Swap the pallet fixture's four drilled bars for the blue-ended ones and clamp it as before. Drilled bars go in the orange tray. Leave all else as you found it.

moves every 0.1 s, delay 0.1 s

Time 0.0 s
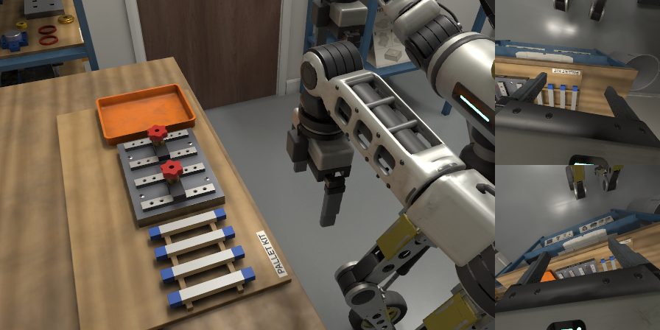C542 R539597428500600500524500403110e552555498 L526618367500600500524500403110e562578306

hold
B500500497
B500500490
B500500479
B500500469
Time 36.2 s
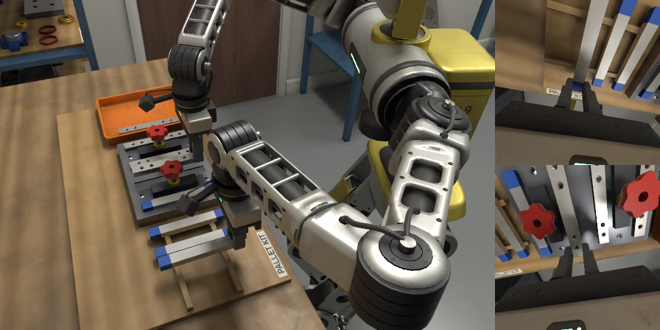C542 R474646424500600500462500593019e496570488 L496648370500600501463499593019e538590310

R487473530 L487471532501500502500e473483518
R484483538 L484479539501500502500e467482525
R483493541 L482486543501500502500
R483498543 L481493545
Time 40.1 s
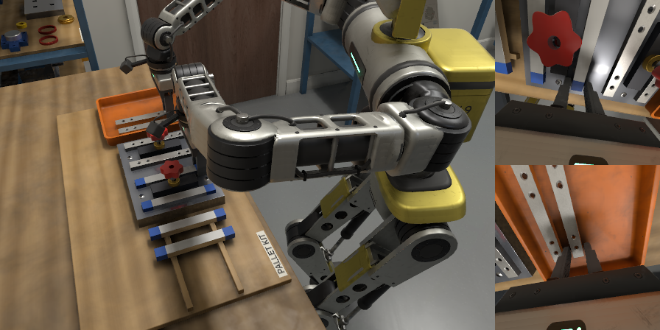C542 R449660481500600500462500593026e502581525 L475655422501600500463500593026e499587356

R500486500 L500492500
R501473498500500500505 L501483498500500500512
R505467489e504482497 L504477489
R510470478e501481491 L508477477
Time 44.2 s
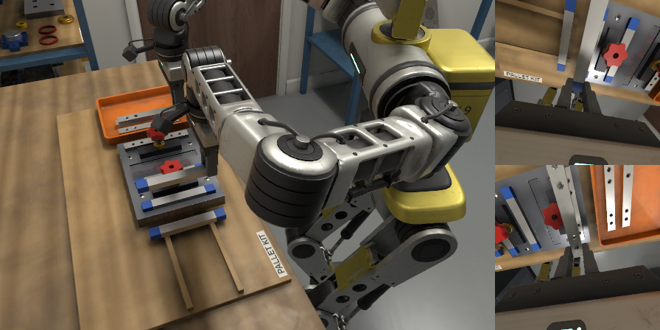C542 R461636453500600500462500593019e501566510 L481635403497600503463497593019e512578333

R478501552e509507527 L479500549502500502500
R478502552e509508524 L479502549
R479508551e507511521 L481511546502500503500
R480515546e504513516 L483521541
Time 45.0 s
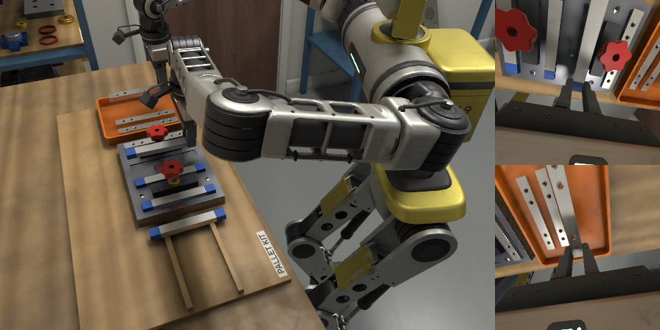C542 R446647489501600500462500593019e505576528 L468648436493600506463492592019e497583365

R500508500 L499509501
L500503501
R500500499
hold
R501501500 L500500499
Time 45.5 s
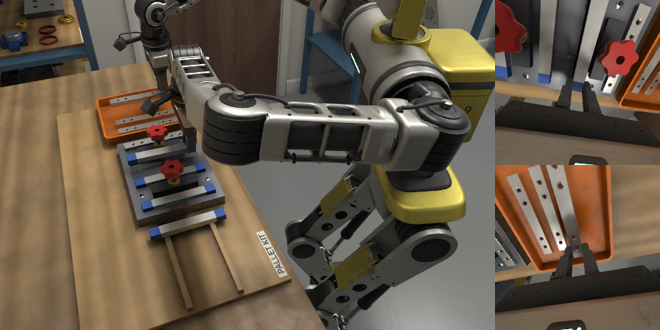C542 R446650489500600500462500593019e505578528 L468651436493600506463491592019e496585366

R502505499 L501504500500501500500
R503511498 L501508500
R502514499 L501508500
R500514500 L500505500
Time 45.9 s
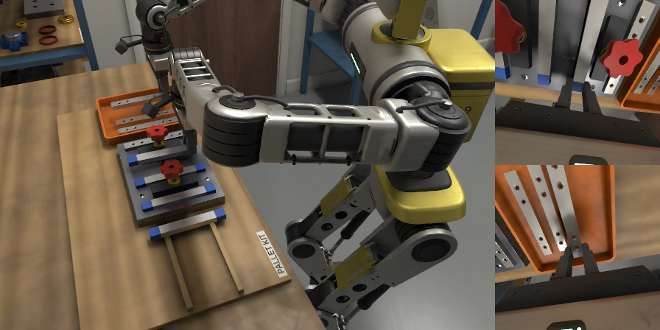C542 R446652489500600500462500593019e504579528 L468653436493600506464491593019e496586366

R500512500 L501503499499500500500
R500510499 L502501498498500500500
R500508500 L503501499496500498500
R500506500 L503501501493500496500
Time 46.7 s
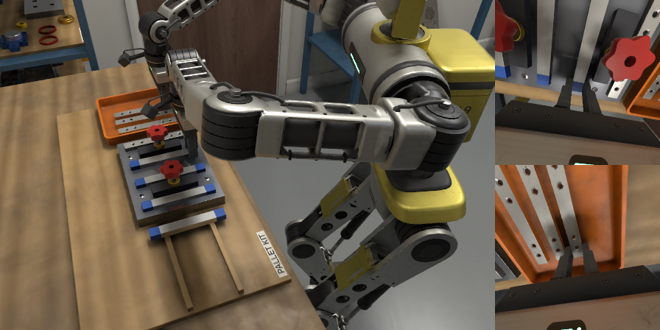C542 R446660489500600500462500593019e503582528 L469655436499600500463500593019e496588370

hold
R500500500500500500510 L501500500500500499510
R500500500500500500507 L501500501500500499507
hold
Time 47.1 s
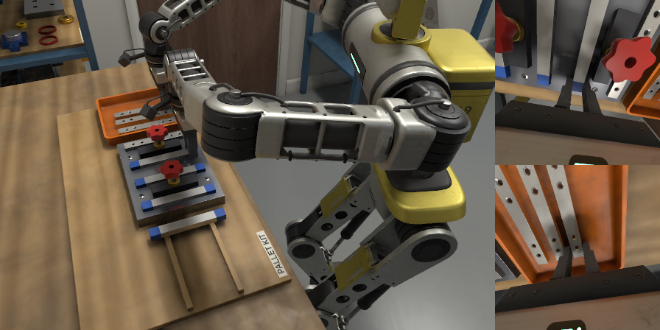C542 R446660489500600500462500593029e503583528 L469655436500600500463500593021e496588371

L500500500501500500500
hold
hold
hold
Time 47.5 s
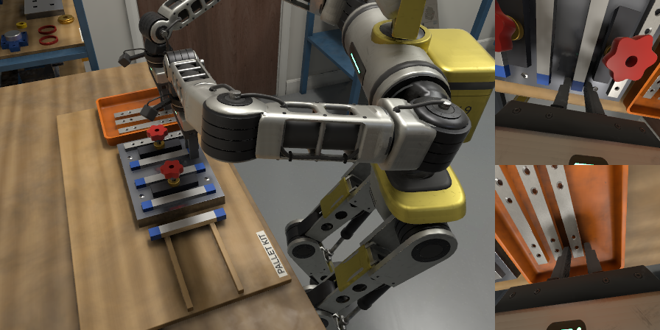C542 R446660489500600500462500593026e503583528 L469655436501600501463500593026e496588370

R500487500 L499492500
R501473498500500500505 L500482498500500500512
R504468492 L505476487
R508473484 L510477475
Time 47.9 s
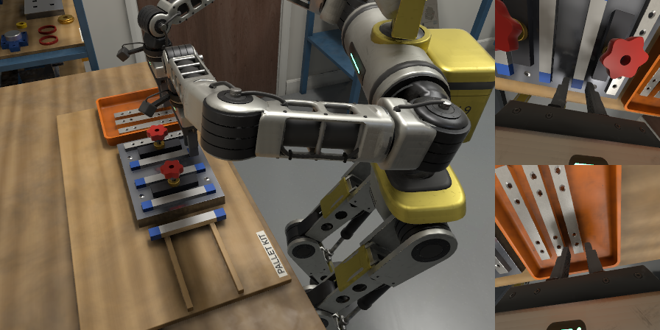C542 R446654488500600500462500593031e504580528 L469652436501600501463500593038e496586370

R511481472e499485490 L514485462
R515489463 L517493454
R517495458 L519498450499500500500
R517499458 L519500450
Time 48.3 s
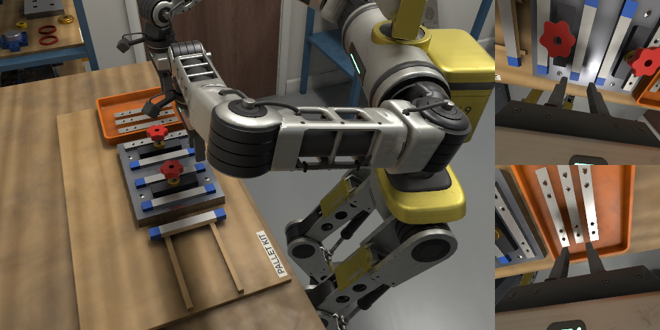C542 R451646477500600500462500593031e504574524 L475645421500600501463499593038e500582354

R517500458 L519501450e526497453
R517501459 L519501450
R515503466 L516503459
R511506475 L512507469
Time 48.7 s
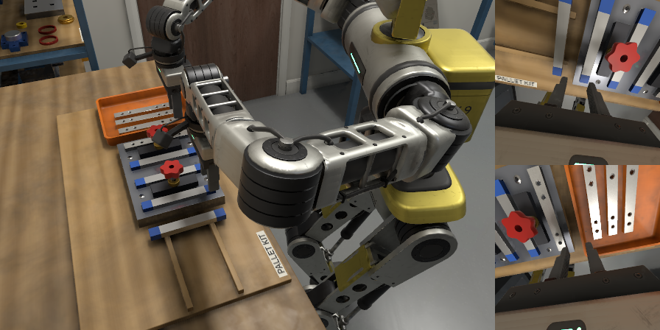C542 R459645459500600500462500593031e500572515 L483645399500600500463499593038e511581333

R505509487 L506509484
R501511496 L502510495
R500508500 L500508500
L500503500500499500500
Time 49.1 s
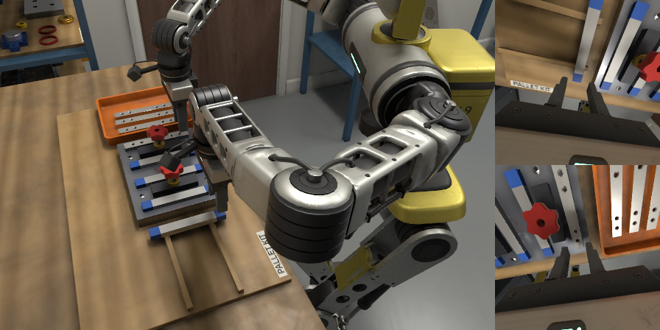C542 R462649452500600500462500593031e498573511 L487648391500600500463500593038e517584326

hold
hold
R499508501 L500513501
R499516501 L501525501500499500500
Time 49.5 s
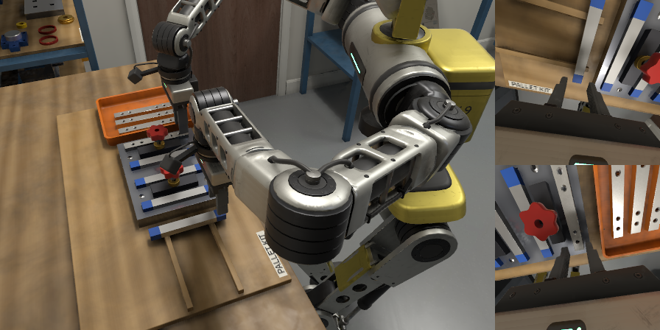C542 R462650452500600500462500593031e498573511 L487649391500600500463500593038e517584326

R500516500 L501522501
R500509500 L500511500
R500504500 L500504500
hold
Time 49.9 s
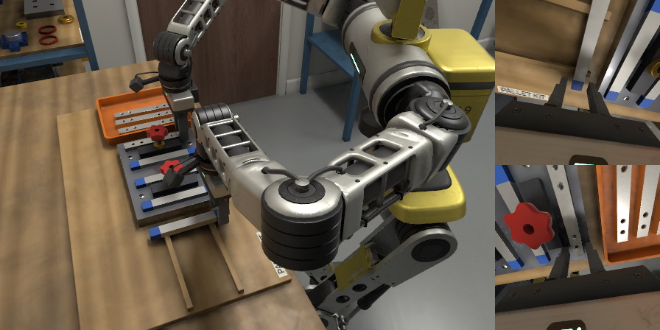C542 R462655452500600500462500593031e497576511 L487657391500600500462500592038e516588327

hold
R500500500500499500469 L500500500500500500462
hold
R500500500500500500500
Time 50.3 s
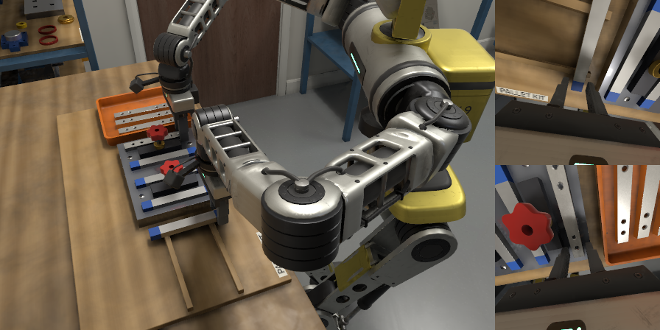C542 R462656452500600500462500592026e497576511 L487657391500600500462500592019e516588327

hold
R500498501 L500498500
R500489501 L500490500
R499479503e505488503 L499478501
R497477508e506487505 L498467505500500501500
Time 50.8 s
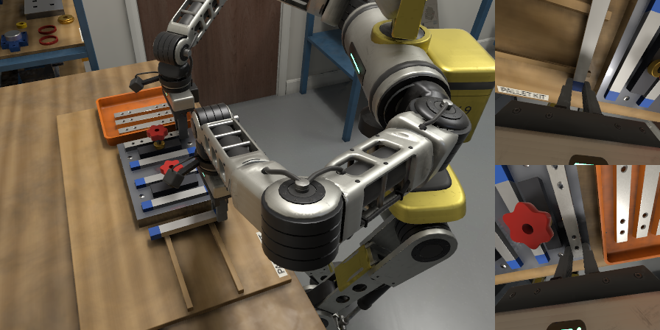C542 R462654452500600500462500592019e497575511 L487656391500600500462500592019e516587326

R495481513 L495461511
R492487520 L490463523501500501500e490478518
R489492526 L485469535501501502500e483479528
R488496528 L482480545501501502500
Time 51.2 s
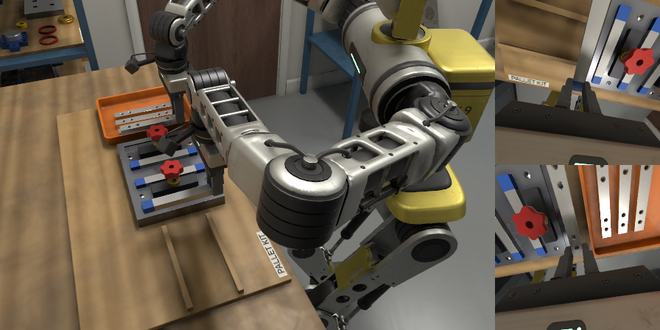C542 R459645459500600500462500592019e501572517 L484639398499600501462498592019e512578334

R488499529 L480492550502500502500
R488500529 L479499551
R489500529 L479500551502500502500
R488500529 L478500551
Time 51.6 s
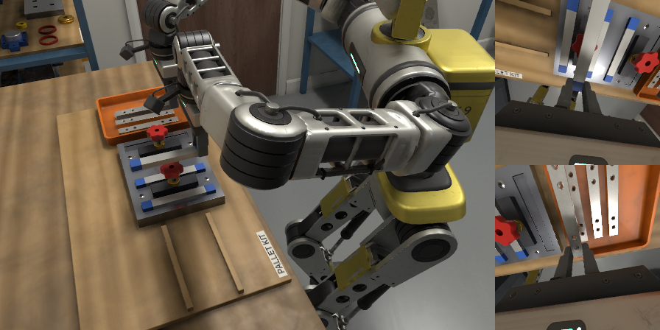C542 R454645470500600500462500592019e503573522 L476635417497600503462496593019e504576349

R488500528 L478500551502500502500
R488500529500501501500 L479501551502500503500
R489500529 L479501549
R489500528 L482503541501500502500
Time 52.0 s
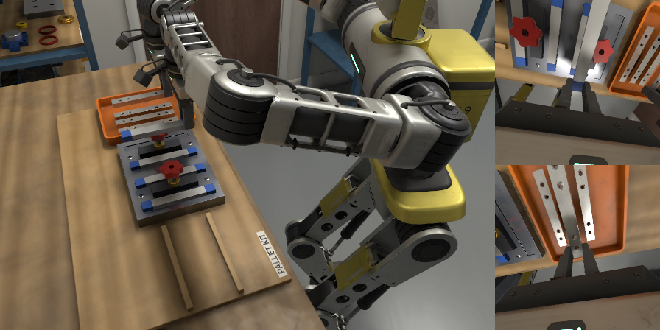C542 R449645483500600500462500593019e505575527 L467635440495600505463493593019e497578370

R489501527 L486509531501500502500
R490503523 L492525516501500502500
R492505517 L497539504
R496509509e499502500 L500534497
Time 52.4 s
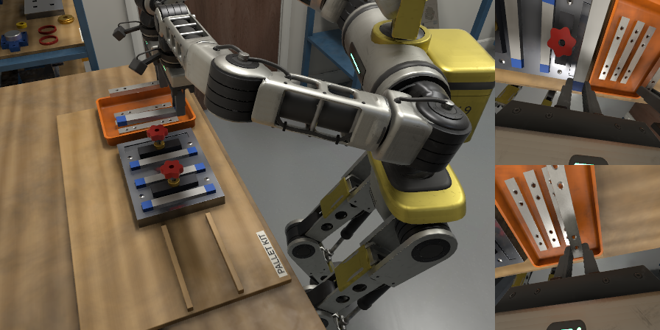C542 R444646496500600500463500593019e506578530 L461643454493600506463492593019e496585385

R499512502 L501521496
R500508500 L501509497
hold
hold
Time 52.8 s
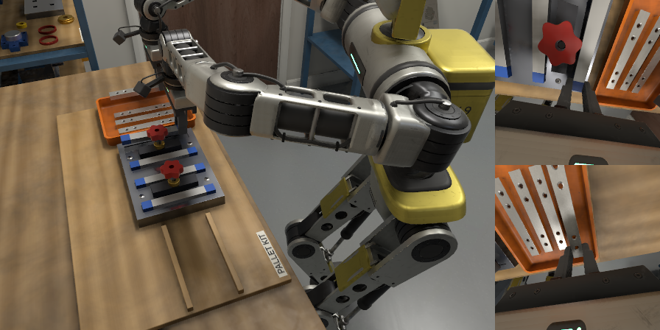C542 R443650497500600500462500593019e506579530 L461651452493600507463491592019e496587384

hold
R500505499 L501504500
R499511500 L501508500
R499514500 L501508501
R500514500 L501505501
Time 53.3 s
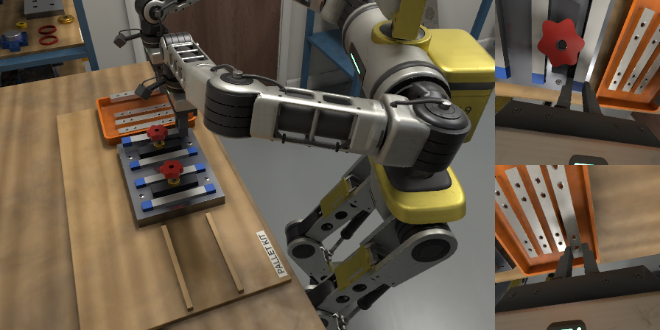C542 R443652497500600500462500593019e506580530 L461653452493600506463492592019e495588384

R500512500 L501502499499500501500
R500510500 L502501498498500500500
R500508500 L503502499495500498500
R500506500 L503502500493500495500
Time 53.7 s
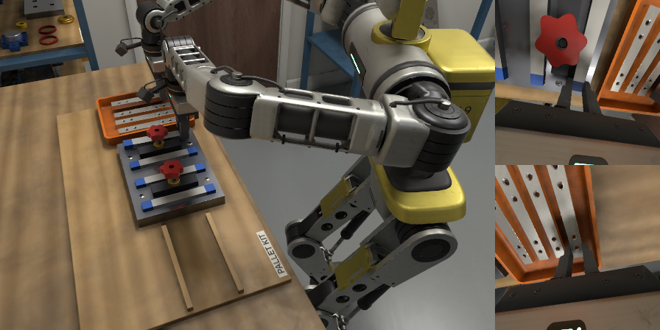C542 R443658497500600500462500593019e505583530 L462654452493600505463492593019e495589384

R500504500 L502502501496500495500
R500502500 L501502501500500496500
hold
L501501500500500499500
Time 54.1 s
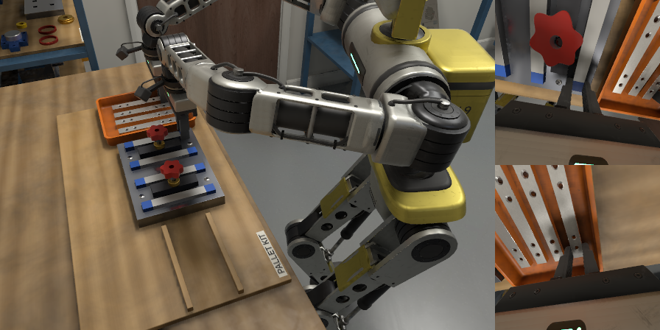C542 R443660497500600500462500593019e504584530 L462655453499600500462500593019e496590389

hold
hold
R500500500500499500510 L501501500500500499510
R500500500500499500507 L501501500500500499507
R500500500500500500500
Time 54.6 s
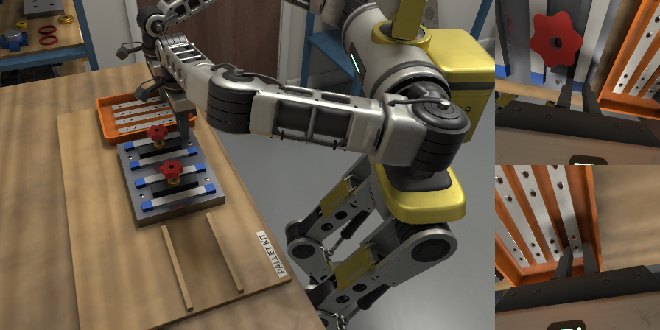C542 R443660497500600500462500592024e504584530 L462655453500600500462500593029e496590389

hold
hold
hold
R500483500 L499487500
R501465501500500500540 L499473500500502500500
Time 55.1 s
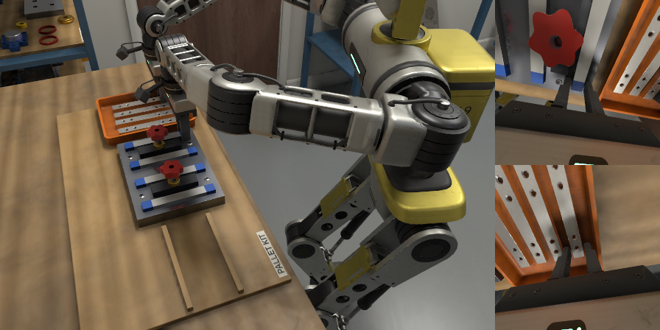C542 R443660497500600500462500592026e504584530 L463655453501600500462500593026e496591390

R504457508500500500540 L500463500500515501500
R507459517500500500540 L500462499500529500540
R509460521500500500540e515482512 L496473496500539500540
R509459520500500499539 L491487490500544500540
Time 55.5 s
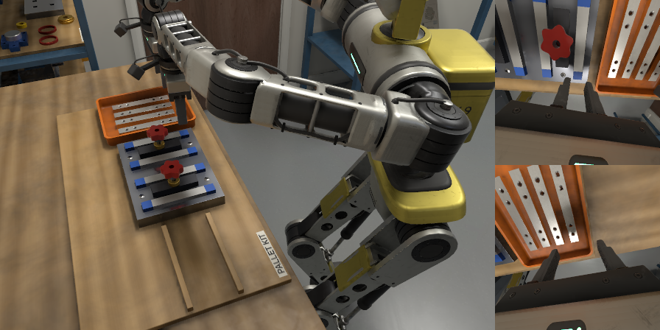C542 R445643501499600500462500592071e509577533 L462641452500600500484500599040e497584389

R509459520 L487495484500546500540
R508460520 L484497481500547500500
R507466517 L483498480500547500500
R506474513 L483499480501546500500
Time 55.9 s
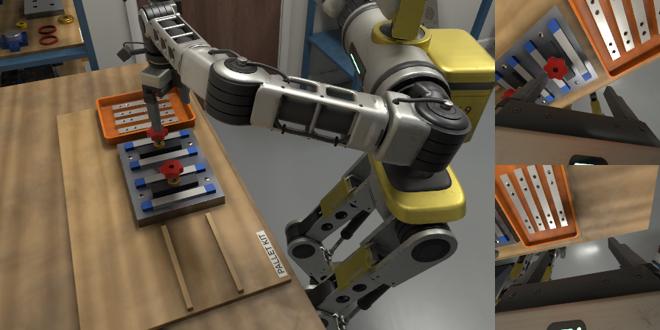C542 R448626510500600500462500593110e515571538 L457637446500600500550500587106e496584386

R503486507 L485501483501541501500
L489504488500533501500
L494507493500520500500
L498509498
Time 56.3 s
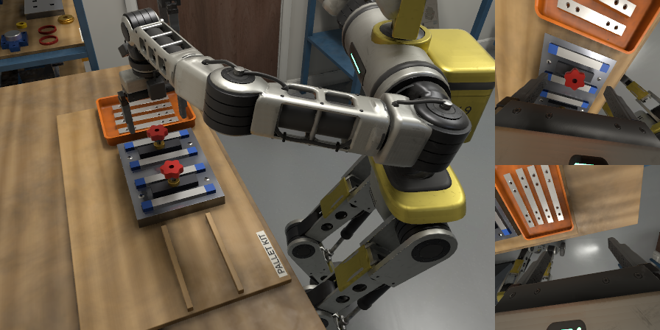C542 R450618513500600500462500593110e518569539 L451638439500600500590500543106e496585382

L500506500
hold
hold
L500513500
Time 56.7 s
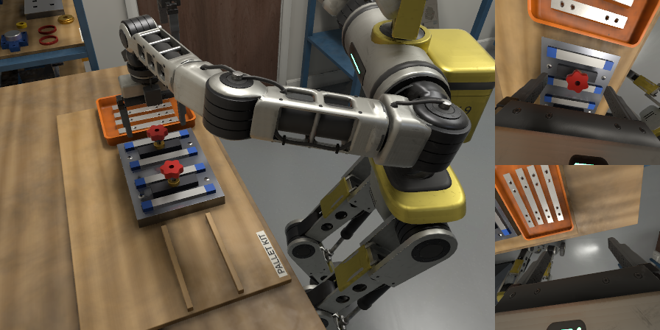C542 R450618513500600500462500593110e517569539 L450640438500600500593500537106e495587382

L500526500
L500532500
L500529500
L500520500
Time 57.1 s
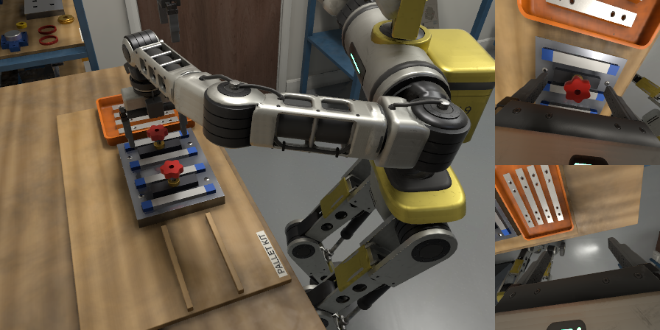C542 R450619513500600500462500593110e517569539 L450649438500600500593500537106e495591382

L500509500500500500460
L500502500500500500460
L500501500500500500460
L500500500500500500490
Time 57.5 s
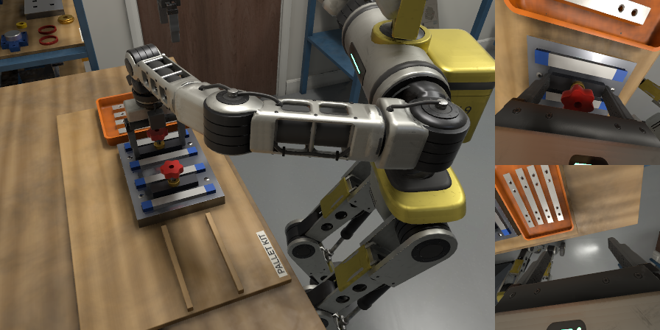C542 R450618513500600500462500593110e517569539 L450654438500600500593500537095e495594382

L500500500500500500490
L500495500500500500490
L500490500500499500500
L500490500500494501500
L500494500500487500500
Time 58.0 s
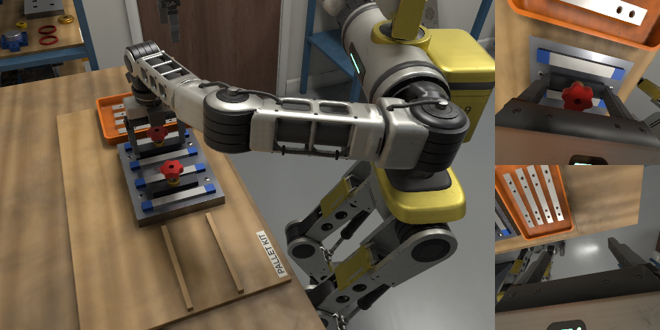C542 R450619513500600500462500593110e517569539 L450652438500600500592500539095e495593382

L500496500500474500500
L500497500500461500500
L500497500500453500500
L500497500499448500500
